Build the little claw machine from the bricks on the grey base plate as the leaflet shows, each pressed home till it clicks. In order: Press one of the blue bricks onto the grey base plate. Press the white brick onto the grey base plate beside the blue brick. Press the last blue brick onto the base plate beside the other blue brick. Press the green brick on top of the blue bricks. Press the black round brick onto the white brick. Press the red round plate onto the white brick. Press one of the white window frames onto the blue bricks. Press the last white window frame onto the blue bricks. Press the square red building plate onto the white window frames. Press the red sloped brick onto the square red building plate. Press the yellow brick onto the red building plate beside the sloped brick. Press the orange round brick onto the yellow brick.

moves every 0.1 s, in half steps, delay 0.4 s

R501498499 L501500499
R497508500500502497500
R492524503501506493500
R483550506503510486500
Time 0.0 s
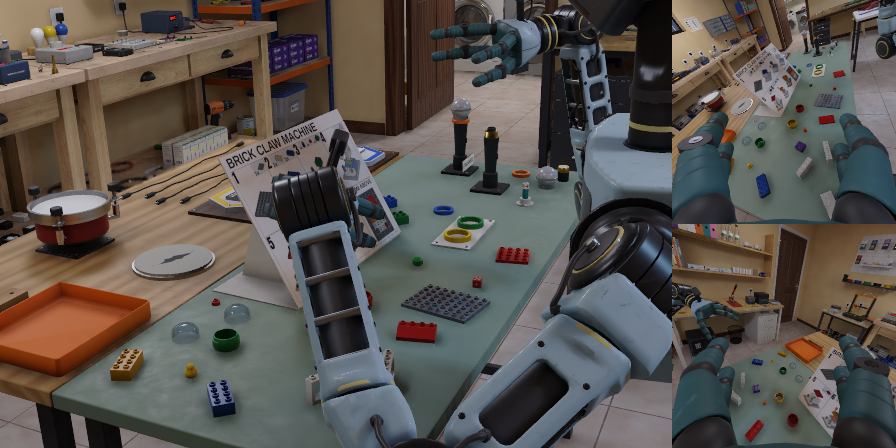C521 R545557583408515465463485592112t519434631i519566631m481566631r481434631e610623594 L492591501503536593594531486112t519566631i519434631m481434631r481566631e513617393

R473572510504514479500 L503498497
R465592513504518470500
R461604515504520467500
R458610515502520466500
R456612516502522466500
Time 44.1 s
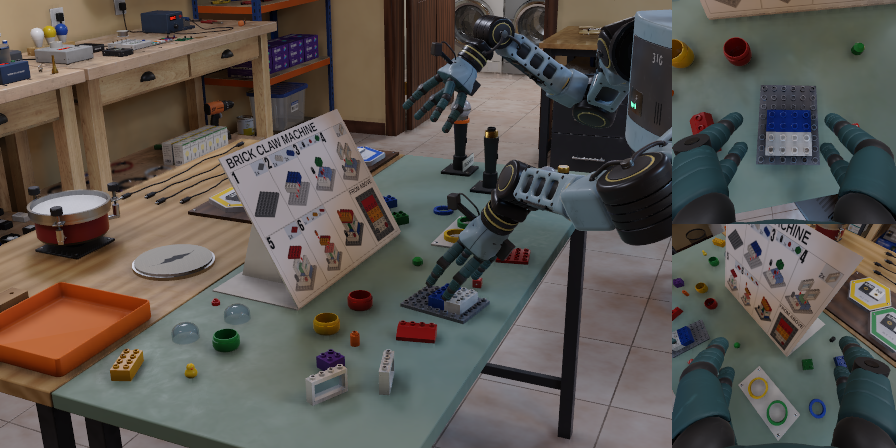C521 R543604686435572476465500594112t519434631i519566631m481566631r481434631e641607715 L546651587456584533560500580085t519550631i519449631m481450631r481550631e593588497

L509432375503482508500
L509432375503482508500
L510432374504484507500
L510432374503484506500
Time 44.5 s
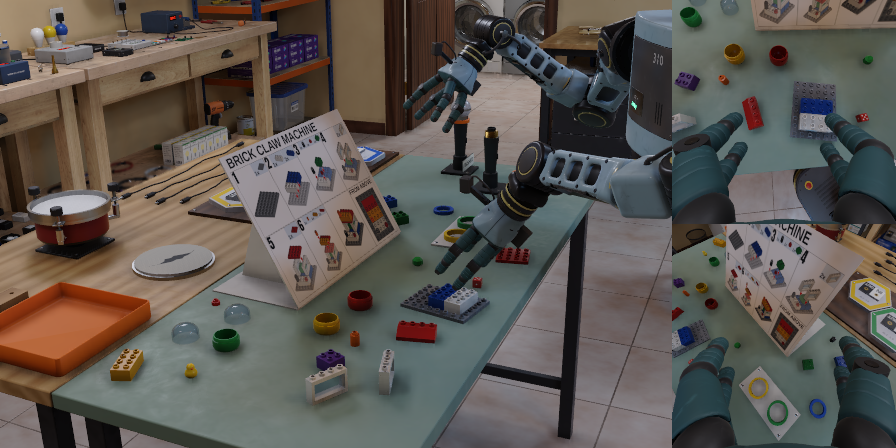C521 R543604686435572476465500594112t519434631i519566631m481566631r481434631e641607715 L547638568450581531552500585085t519550631i519449631m481450631r481550631e607580483

L510432374502484507500
L510432377502484507500
L509432378503484508500e608480503
L509434381503484508500
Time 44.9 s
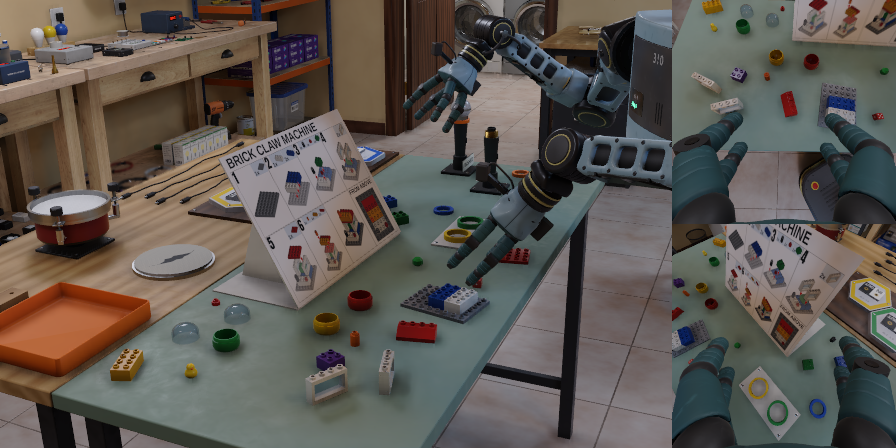C521 R543604686435572476465500594112t519434631i519566631m481566631r481434631e641607715 L548626547443578527543500590085t519550631i519449631m481450631r481550631e628572474

L509438387502486507500
L508448405502488507500
L506460428
L505476457500494503500
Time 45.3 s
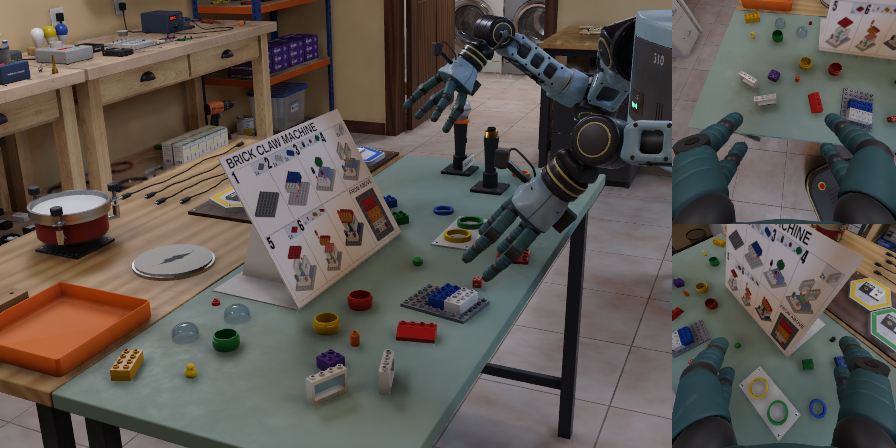C521 R543604686435572476465500594112t519434631i519566631m481566631r481434631e641607715 L549615526438575523535500594085t519550631i519449631m481450631r481550631e648566472

hold
hold
hold
hold
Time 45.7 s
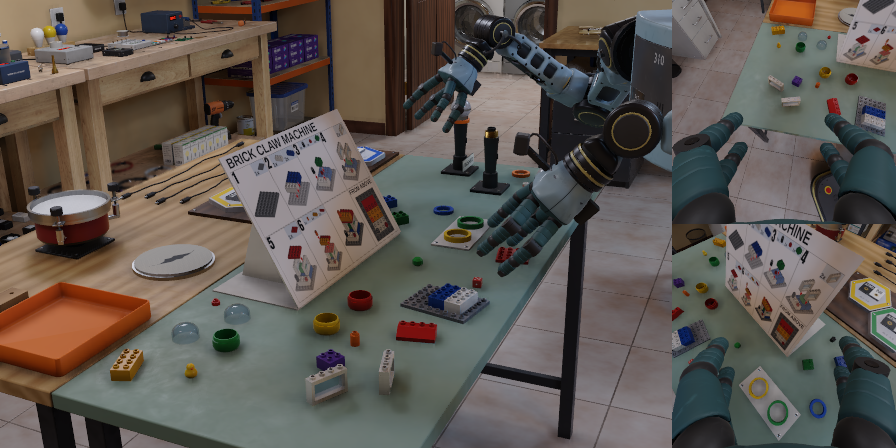C521 R543604686435572476465500594112t519434631i519566631m481566631r481434631e641607715 L550606509433572520528500596085t519550631i519449631m481450631r481550631e659564475

hold
hold
L501500501
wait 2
R503478500t500512500i500488500m500488500r500512500
R503456500
R503422500t500511500i500489500m500489500r500511500
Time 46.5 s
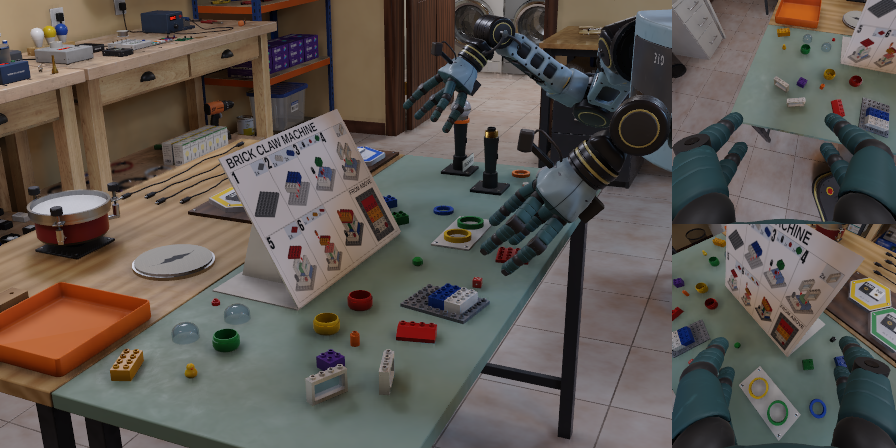C521 R543604686435572476465500594112t519434631i519566631m481566631r481434631e641607715 L550604507433572519527500596085t519550631i519449631m481450631r481550631e660564475

R501396501t500509499i500490499m500490499r500510499
R501378501t500508500i500488501m500488501r500512501
R501368501t500503500i500498500m500498500r500502500
R503368500t500509500i500488500m500488500r500512500
R503374500t500500499i500501499m500501499r500499499
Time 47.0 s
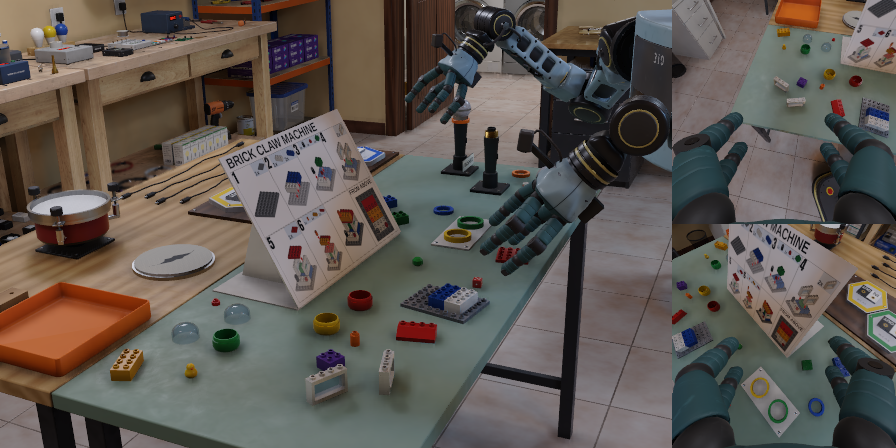C521 R543598686435572476465500594093t519446631i519555632m481555632r481445632e638604717 L550604507433572519527500596085t519550631i519449631m481450631r481550631e660564475

R504396498t500499500
R503422500
R503454500
hold
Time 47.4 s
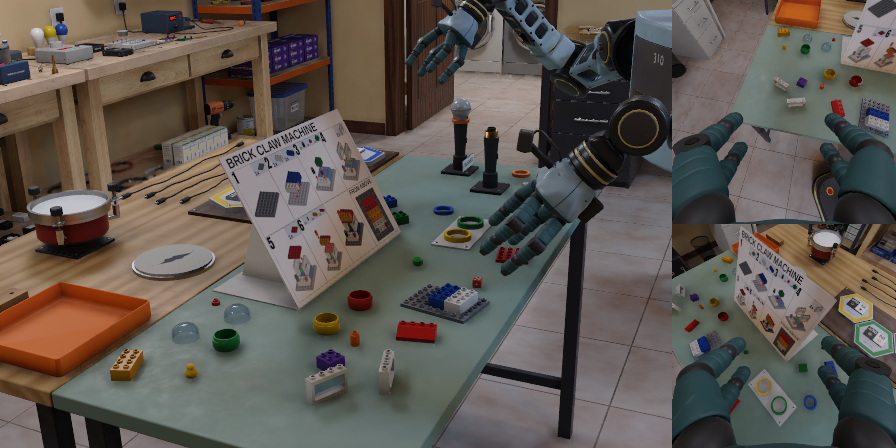C521 R543577686435572476465500594077t519454631i519546632m481546632r481454632e630589724 L550605507433572519527500596085t519550631i519449631m481450631r481550631e660564475

hold
hold
R503498500
hold
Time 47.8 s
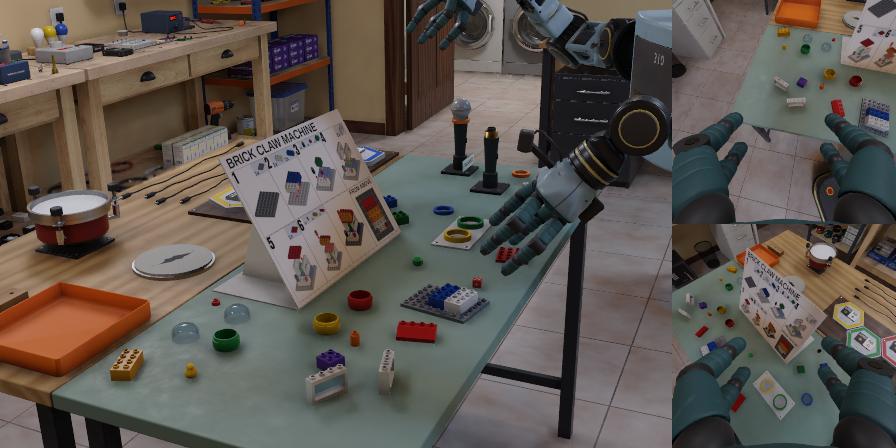C521 R543562686435573476465500594079t519453631i519547631m481547631r481453631e628574727 L550604507433572519527500596085t519550631i519449631m481450631r481550631e660564475

R501500501
R492508509496506499500
R476524522491518495500
R460546539484534488500e491514497
R443572556480548483500e487520496
R429600571476560479500e481530493 L501500501
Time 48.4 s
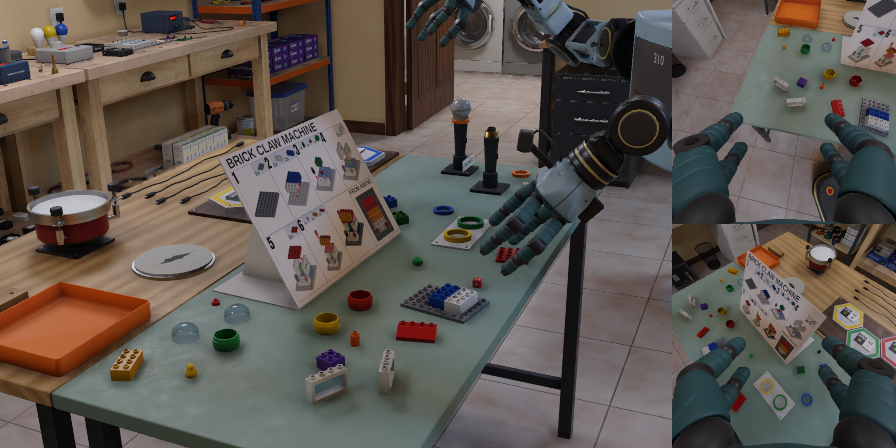C521 R543562686435572476465500594079t519453631i519547631m481547631r481453631e628574727 L550605507433572519527500596085t519550631i519449631m481450631r481550631e660564475

R424632582475572476500e474534489
R424660588478580474500e473540488
R431682589487586473500e467540485
R442696586494586475500e464540482
